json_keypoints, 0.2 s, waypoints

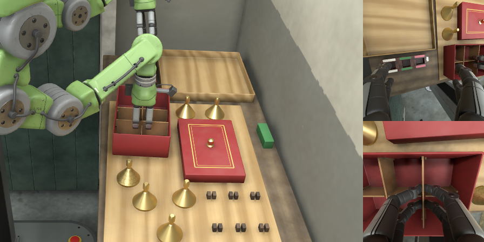R 353 78 846, 1 1 -100, -4 -100 -1, 0, tips 19 -6 146, 18 6 146, -18 5 146, -18 -7 146. L 378 396 959, 14 -28 -95, -12 -96 27, 126, tips 18 74 147, 18 -74 147, -18 -74 147, -18 74 147. Base. Camera 262 -1077 1762, 14 78 -61, 99 -9 11
{"right": {"points": [352.2, 77.3, 966.3, 353.2, 88.2, 846.4, 352.5, 68.2, 846.2], "thumb": [18.6, -6.1, 145.8], "index": [18.4, 6.0, 146.3], "middle": [-18.4, 5.4, 146.1], "ring": [-18.4, -6.9, 145.5]}, "left": {"points": [360.6, 430.6, 1072.5, 369.1, 326.7, 978.4, 386.6, 466.3, 939.1], "thumb": [18.4, 74.0, 146.6], "index": [18.4, -74.1, 146.5], "middle": [-18.4, -74.1, 146.5], "ring": [-18.4, 74.1, 146.5]}, "base": [0.0, 0.0, 0.000]}

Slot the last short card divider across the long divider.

{"right": {"points": [352.9, 77.1, 960.7, 354.0, 88.1, 840.8, 353.3, 68.1, 840.6], "thumb": [18.5, 21.3, 128.9], "index": [18.4, -33.6, 116.9], "middle": [-18.4, -31.6, 120.0], "ring": [-18.4, 29.1, 120.5]}, "left": {"points": [360.6, 430.5, 1072.5, 369.1, 326.6, 978.3, 386.6, 466.2, 939.1]}, "base": [0.1, 0.0, 0.000]}
